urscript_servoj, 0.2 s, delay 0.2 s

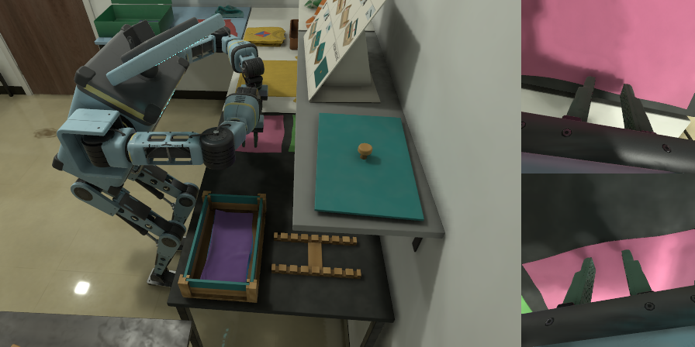R joints 124 0 -94 90 90 -86 -4, 444 81 30, 0 0 -100, -100 -6 0, 36. L joints 115 66 -84 124 -94 91 -29, 433 300 28, 0 1 -100, -100 -6 0, 34. Torso joints 306. Base. Camera 658 -975 910, -12 71 -70, 99 14 -3
servoj([2.1611, 0.0086, -1.6411, 1.5758, 1.5777, -1.5027, -0.0670]) # right
rq_move(172) # right
servoj([2.0027, 1.1440, -1.4691, 2.1582, -1.6492, 1.5802, -0.4989]) # left
rq_move(176) # left
set_torso([0.306])
set_base([0.000, 0.000, 0.0000])

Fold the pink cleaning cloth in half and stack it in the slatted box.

servoj([2.1450, 0.0091, -1.6531, 1.5712, 1.5620, -1.4918, -0.0770]) # right
servoj([1.9849, 1.1403, -1.4766, 2.1561, -1.6702, 1.5633, -0.4973]) # left
